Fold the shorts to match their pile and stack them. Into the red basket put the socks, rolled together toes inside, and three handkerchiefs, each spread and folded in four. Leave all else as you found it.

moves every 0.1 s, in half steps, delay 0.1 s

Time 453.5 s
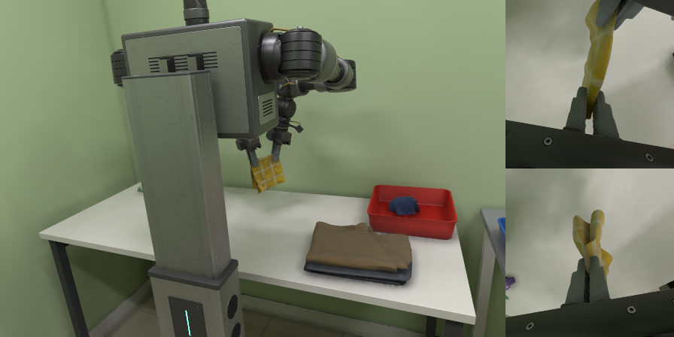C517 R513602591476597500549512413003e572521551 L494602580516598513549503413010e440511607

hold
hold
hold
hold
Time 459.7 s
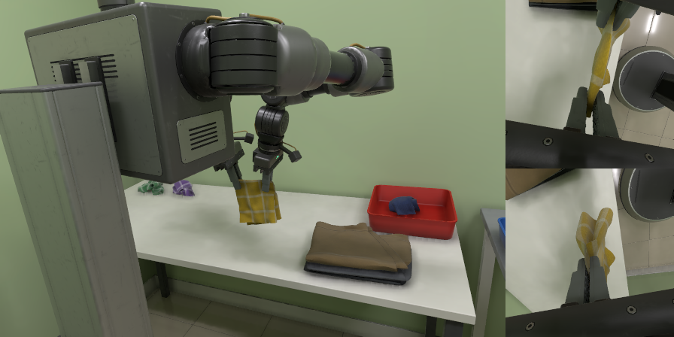C517 R507595488488597522452514413003e569513443 L487595500525597501452513413009e443505545

B500500419
B500500417
L500500497 B500500414
B500500415
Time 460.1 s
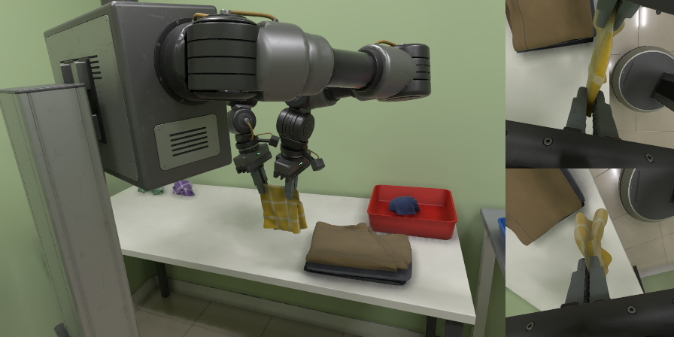C517 R523595469494597524433514427003e573513410 L506595484524597496433514427009e475505539

B500500415
B500500416
B500500419
B500500423
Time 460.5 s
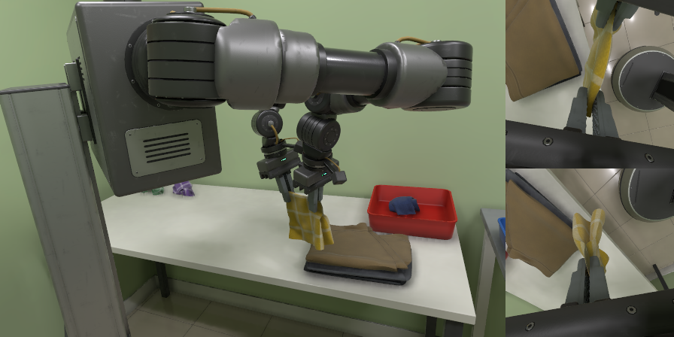C517 R535595446500597525417514445003e569514377 L522595464523597490417514445009e505505526

B500500429
B500500433
L500500503 B500500441
B500500449
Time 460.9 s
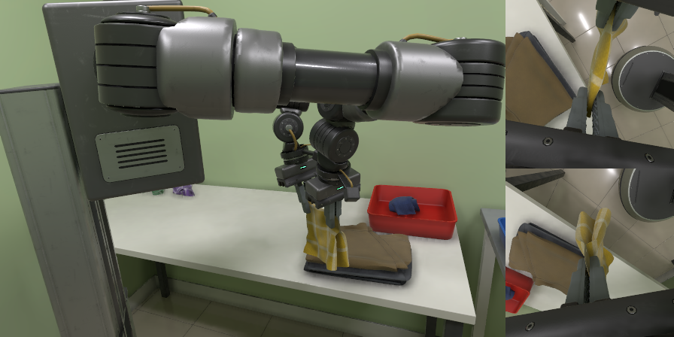C517 R539595427504597525409514461003e562514357 L530595447520597486409514461009e521505514

B500500458
L497500503 B500500466
R500500503 B500500475
L498500504 B500500485
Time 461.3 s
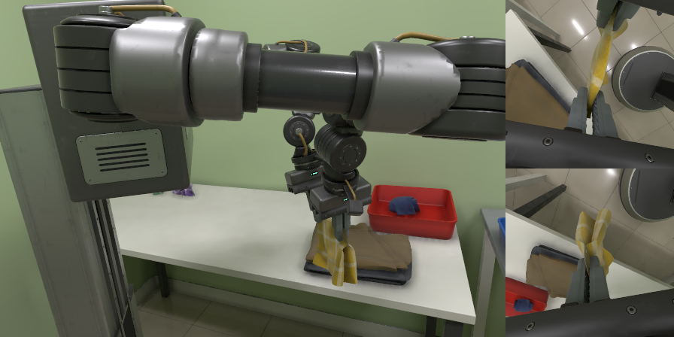C517 R541595413507597524405514473003e554514341 L534595435518597484405514473008e534505502

R500498503 B501500495
B507500499
R500500503 B516500501
B526500501
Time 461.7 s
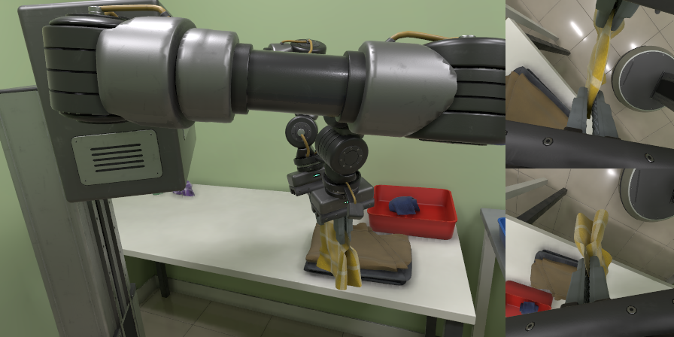C517 R542594411508597524404514476003e555513338 L536594433518597483404514476008e539505499

B535500501
B545500500
B552500500
B559500501
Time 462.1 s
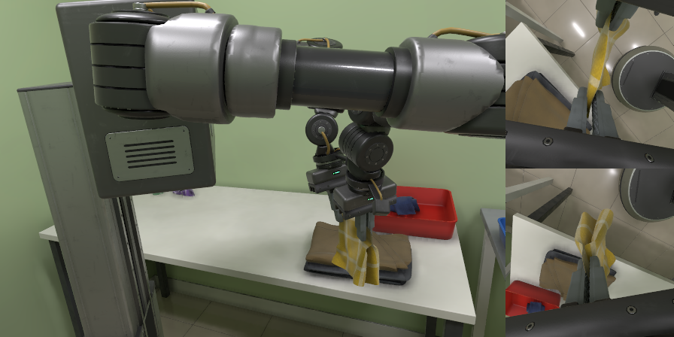C517 R558595413508597524404514476003e573514340 L552595435518597483404514476008e557505502

B563500501
L501500502 B568500500
B569500500
B569500500
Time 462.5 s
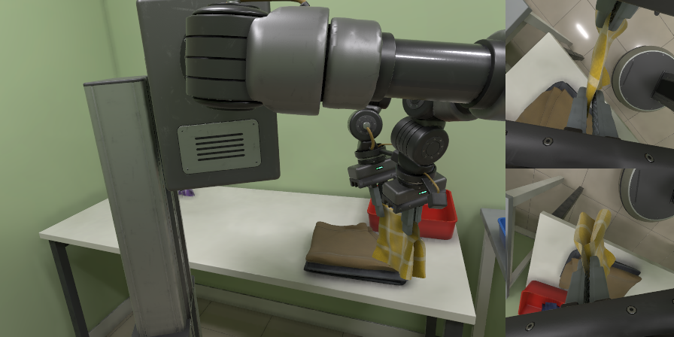C517 R584595416508597524404514475003e600514344 L579595438518597483404514476008e584505505

B568500500
B565500500
B560500500
B554500500
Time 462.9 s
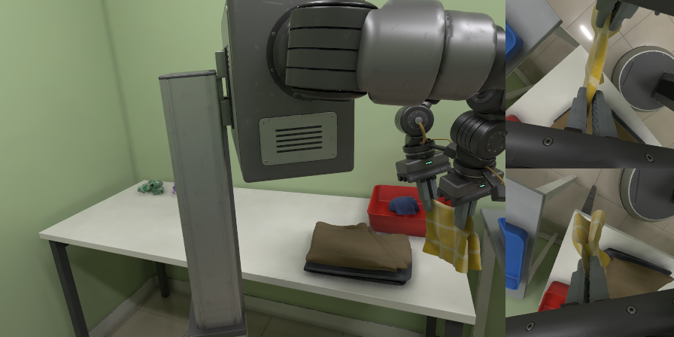C517 R609595419508597524404514475003e621514346 L604595441518597483404513476008e605505507

B548500500
B539500501
B530500500
B520500500
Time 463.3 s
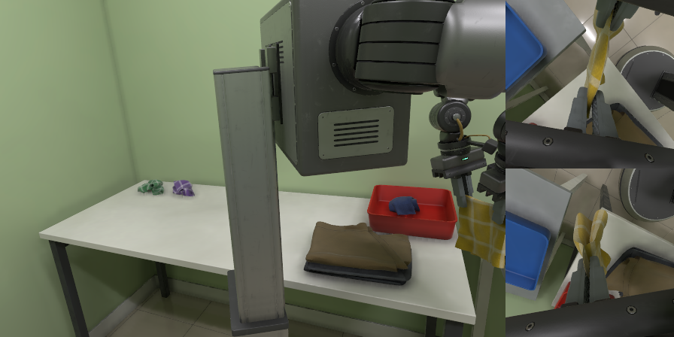C517 R630595421507597524404513475003e641514349 L624595443518597483404513475008e624505510

B509500500
B503500505
B503500512
B504501514
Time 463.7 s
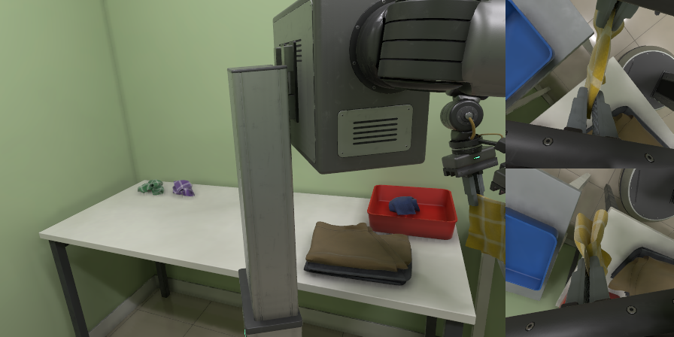C517 R635595422507597524404513475003e646514350 L629595444518597483404513475008e629505511

hold
B500500503
B500500502
B501500504
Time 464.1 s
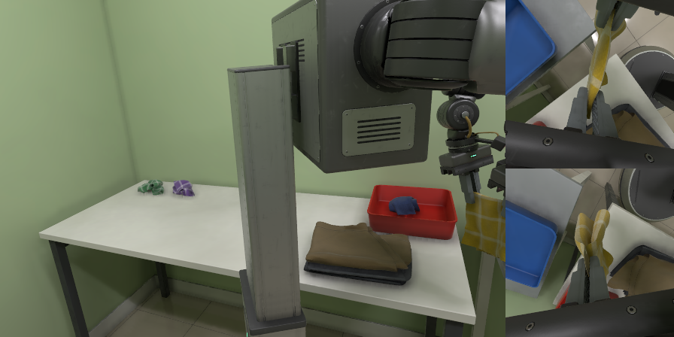C517 R636595426507597524405513472003e649514353 L630595447518597483405513472008e628505514

B502500506
B502500507
B502500509
B503501510
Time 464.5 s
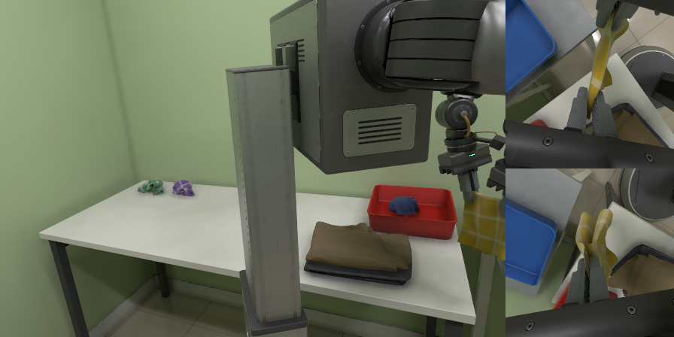C517 R635595426507597524405514471003e651514355 L629595448519597484405514471008e627505515

B504501512
B504501513
B504501513
B504501514
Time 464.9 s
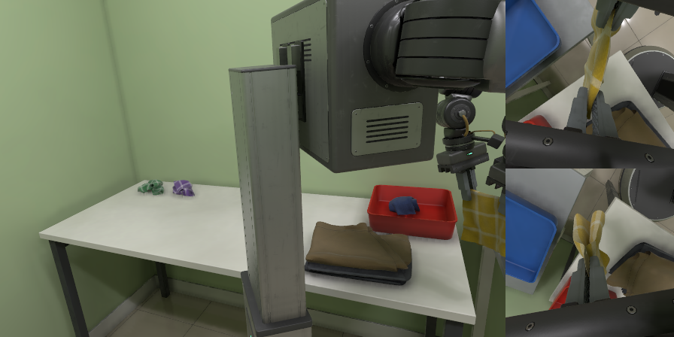C517 R637595431506597524406514467003e655514360 L630595452519597485406514468008e625505519

B504501515
B504501517
B505501517
B505501517
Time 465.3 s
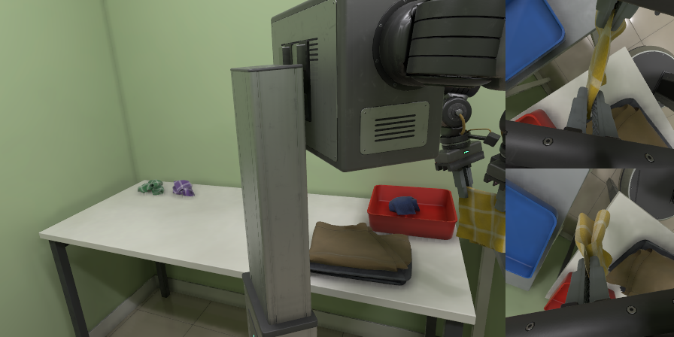C517 R638595436505597524408514463003e660514367 L630595457520597485408514463008e622505524

B505501518
B505501518
B506501518
B506501518
